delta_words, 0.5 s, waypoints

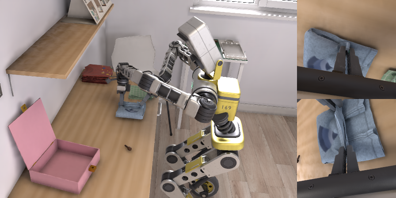R 21 961 1503, -60 71 -38, 7 52 85, 4. L -97 965 1504, -2 98 -19, 8 19 98, 6. Base. Camera 1002, 3 53 85, 100 -6 0

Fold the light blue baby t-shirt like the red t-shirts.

R down 2 tipaway 0 open 1 L down 2 tipaway 0 open 1 B500500500
